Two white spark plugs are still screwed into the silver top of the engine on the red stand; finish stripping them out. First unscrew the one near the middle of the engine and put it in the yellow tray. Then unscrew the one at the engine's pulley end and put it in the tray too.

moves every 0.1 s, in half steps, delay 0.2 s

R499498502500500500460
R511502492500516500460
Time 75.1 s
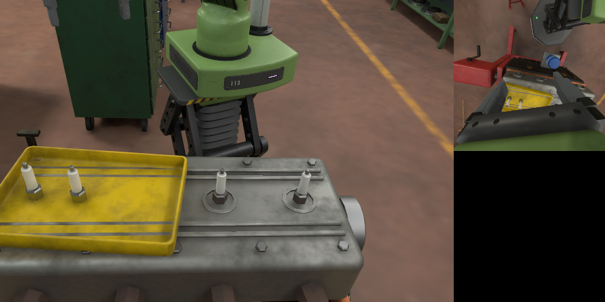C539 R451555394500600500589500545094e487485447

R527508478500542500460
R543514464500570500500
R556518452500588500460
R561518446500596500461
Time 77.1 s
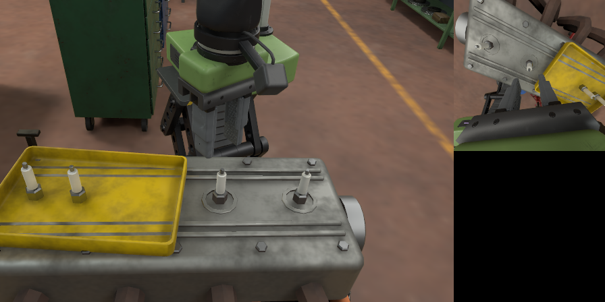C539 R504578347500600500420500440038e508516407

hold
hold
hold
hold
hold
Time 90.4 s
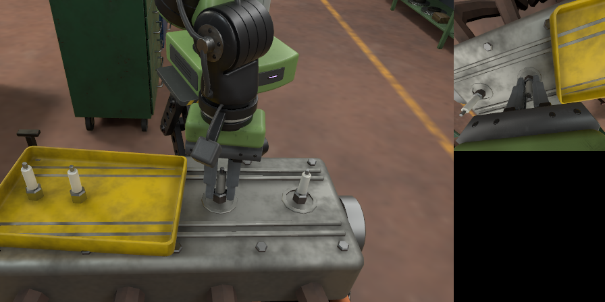C539 R505596345500600500400500506018e503526402

hold
hold
hold
hold
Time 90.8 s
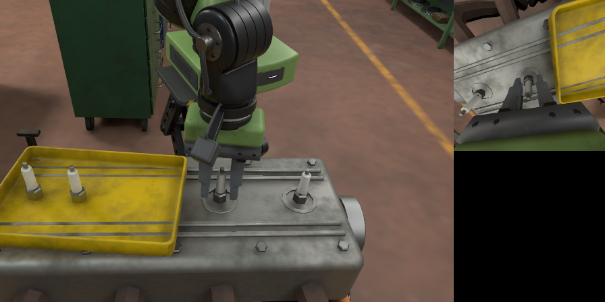C539 R505596345500600500400500507030e503526402

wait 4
R503506504
R503512504500498500500
R503512504
R500506504
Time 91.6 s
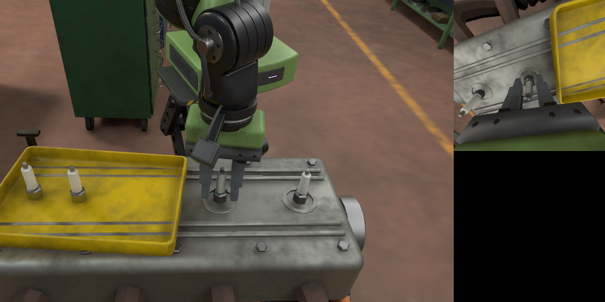C539 R505597345500600500400500506030e504527402

R500502504
hold
hold
R499498502500500500470
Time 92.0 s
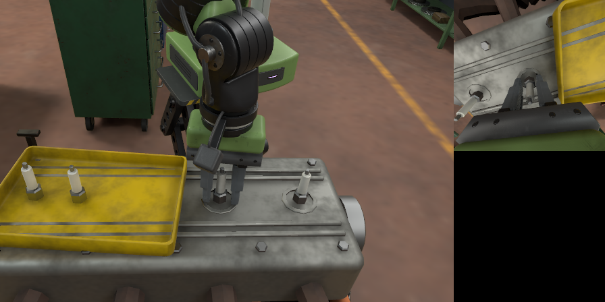C539 R505599345500600500400500506030e505527402

hold
hold
hold
hold
hold
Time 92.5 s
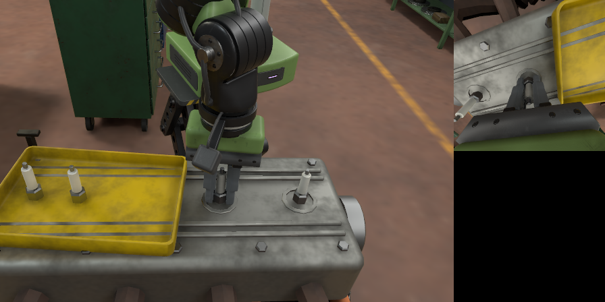C539 R505599345500600500400500506018e505527402

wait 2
R503478504498526499500
R498458504498556499500
R484436505498574499500
R462414508497582501500
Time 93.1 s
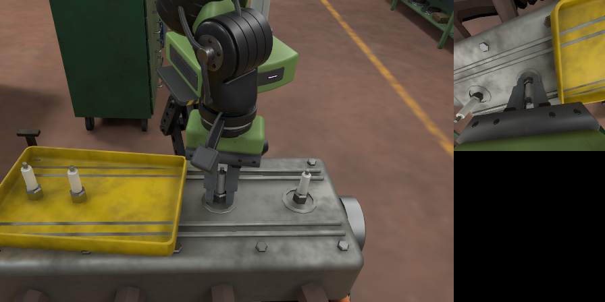C539 R505599345500600501401500512018e505527402

R497494510498500499500
R497494510497476501500
R497494510
hold
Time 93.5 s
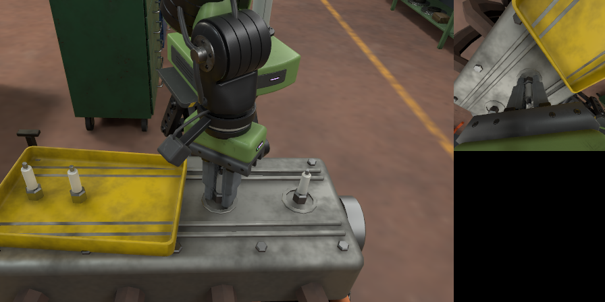C539 R505599345502600502413500549018e505523403

hold
R495494509
R496494507
R497496505
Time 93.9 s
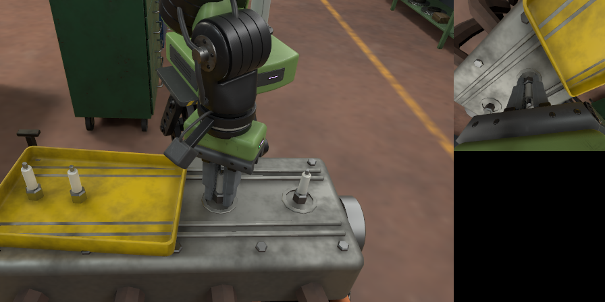C539 R505599345501600502408500540018e505525403

R498496504
R498496504497498501500
R498496504498462499500
R498496504498418499500
